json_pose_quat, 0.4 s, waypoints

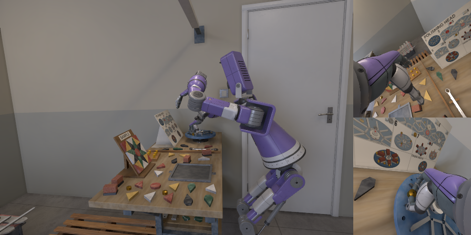R 474 -359 72, 0 1 -100, 78 -62 0, 10, tips 17 29 107, 18 63 108, 7 45 63, -10 42 56. L 478 -79 343, 0 0 -100, -100 0 0, 96, tips 15 12 123, 21 -106 124, 4 -106 125, -13 -107 122. Base. Camera 228 1347 480, 22 -96 -15, -98 -21 -5
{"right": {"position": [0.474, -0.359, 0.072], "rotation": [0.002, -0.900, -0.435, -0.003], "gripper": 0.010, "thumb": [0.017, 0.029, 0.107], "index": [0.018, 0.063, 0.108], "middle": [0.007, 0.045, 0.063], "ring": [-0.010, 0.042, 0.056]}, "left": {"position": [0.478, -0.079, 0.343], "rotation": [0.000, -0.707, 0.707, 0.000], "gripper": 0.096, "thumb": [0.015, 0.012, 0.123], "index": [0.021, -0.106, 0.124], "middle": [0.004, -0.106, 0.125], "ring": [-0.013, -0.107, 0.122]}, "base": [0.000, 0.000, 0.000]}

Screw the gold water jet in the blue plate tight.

{"right": {"position": [0.475, -0.358, 0.072], "rotation": [0.001, -0.982, -0.189, 0.001], "gripper": 0.000, "thumb": [0.019, 0.038, 0.102], "index": [0.020, 0.051, 0.102]}, "left": {"position": [0.479, -0.078, 0.343]}}
